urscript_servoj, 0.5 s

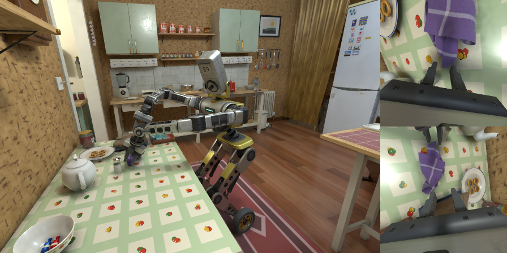R joints 112 38 -106 94 -95 61 -22, 576 -137 895, 53 16 -83, 85 -18 50, 36. L joints 92 5 -101 37 104 -58 -99, 674 30 787, 35 -29 -89, -68 57 -45, 32. Torso joints 238. Base. Camera 796 983 1268, -45 -84 -31, -87 48 -4
servoj([1.9523, 0.6630, -1.8434, 1.6493, -1.6664, 1.0693, -0.3824]) # right
rq_move(171) # right
servoj([1.5997, 0.0803, -1.7624, 0.6509, 1.8121, -1.0130, -1.7320]) # left
rq_move(181) # left
set_torso([0.238])
set_base([0.000, 0.000, 0.0000])

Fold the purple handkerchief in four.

servoj([1.5750, 0.0484, -1.7540, 0.5909, 1.8114, -1.0070, -1.7625]) # left
rq_move(199) # left
set_base([0.000, 0.000, 0.0001])
